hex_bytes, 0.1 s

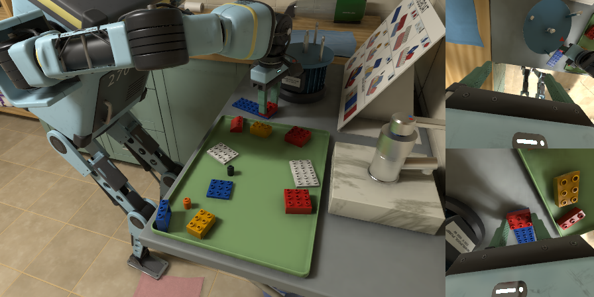R 105 443 728, 0 100 1, -64 1 -76, 46. L 167 174 957, 0 100 0, -41 0 -91, 110. Camera 475, -3 63 77, 100 5 0

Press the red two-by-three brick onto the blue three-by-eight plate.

7FF8008008038117F3AB7800800800800800800000
